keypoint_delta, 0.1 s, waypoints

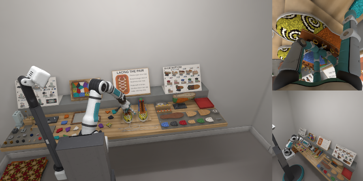R -146 1103 1419, 15 91 39, 27 -42 87, 1, tips 0 -9 132, 100 -32 140, 6 7 133, -6 2 133, -89 -29 145. Base. Camera 1203, -3 53 85, 100 5 0

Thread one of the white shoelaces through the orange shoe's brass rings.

R500504497498495514494497506t500504497i501500500m497497497r505498497l500500500 B500500500
